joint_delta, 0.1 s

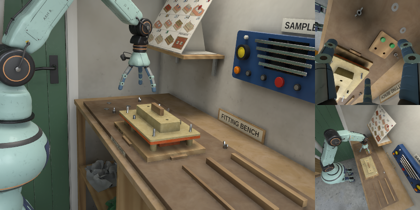R joints -17 24 96 -3 53 18, 481 151 160, 0 0 -100, 100 2 0, 142, tips 0 -82 147, 71 41 147, -71 41 147. Torso joints 291. Base. Camera -24 -1071 475, 43 86 -29, 90 -43 6

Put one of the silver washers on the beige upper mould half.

R500500500500501500500t500502500i498499500m502499500 B500500500
